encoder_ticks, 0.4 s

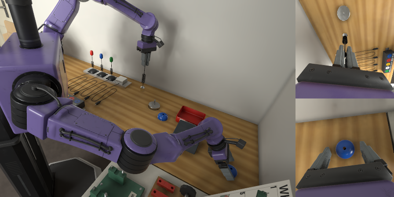R joints 76 41 91 58 26 73 55, 718 -434 27, 46 -44 -77, -69 -73 0, 84. L joints 150 6 23 88 4 -79 152, 532 139 244, 0 0 -100, -97 -26 0, 10. Torso joints 666. Base. Camera 194 -675 627, 35 74 -57, 93 -35 11
2913,2511,3081,2705,2342,2879,2671,84,3755,2119,2313,3049,2098,1149,3780,10,666,0,0,2048

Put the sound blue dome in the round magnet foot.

2901,2493,3086,2666,2349,2852,2670,84,3755,2119,2313,3049,2099,1148,3780,0,666,0,0,2048
